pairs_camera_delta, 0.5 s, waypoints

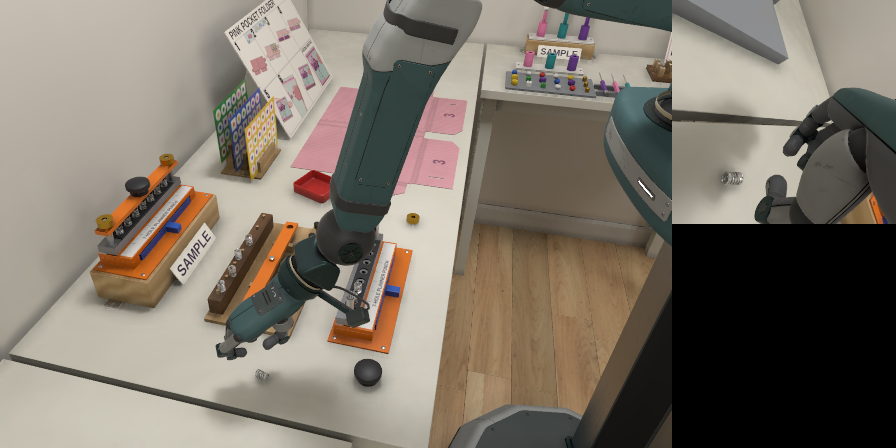R -119 184 800, -18 65 74, -89 21 -40, 12, tips 17 28 107, 18 67 107, 6 44 74. Base. Camera 1486, 0 -80 -60

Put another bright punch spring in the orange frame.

position x=+0 y=+26 z=+20 rotation rx=+24.1 ry=-28.9 rz=-3.7 grip=+1 thumb thumb_x=+0 thumb_y=+0 thumb_z=+0 index index_x=+0 index_y=+0 index_z=+0 middle middle_x=+0 middle_y=+0 middle_z=+0 | base forward=+0 left=+0 turn_left=+0.0
